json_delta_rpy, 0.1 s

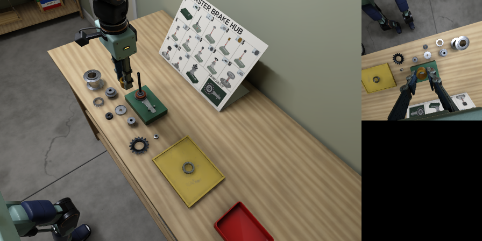R 521 156 1055, 1 1 -100, 3 100 1, 30. Base. Camera 317 -296 1573, 40 37 -84, 77 -64 8

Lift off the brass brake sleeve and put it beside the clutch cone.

{"arm": {"position": {"x": -13.7, "y": -7.3, "z": -17.6}, "grip": 0.00}}
